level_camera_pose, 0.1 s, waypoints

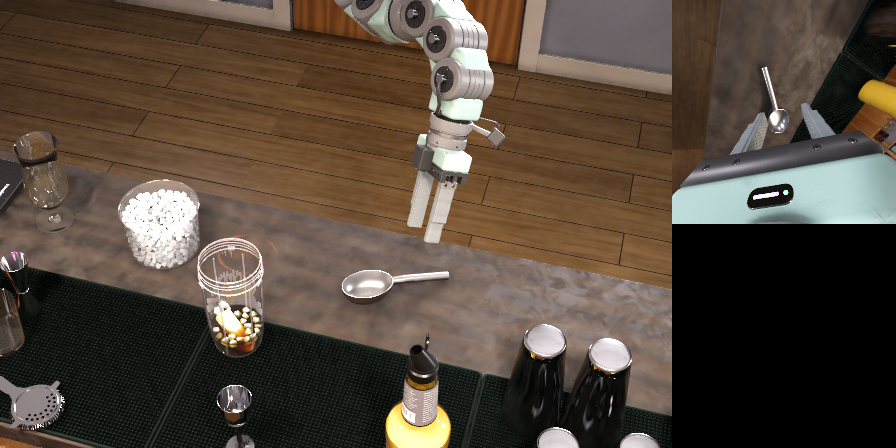R 134 1237 1257, -22 88 -43, 33 -34 -88, 60. Base. Camera 1361, -1 70 72, 100 1 0
R533809564478588457533466412060 B500500500

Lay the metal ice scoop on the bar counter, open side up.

R533806564477588458533467412060 B499499500
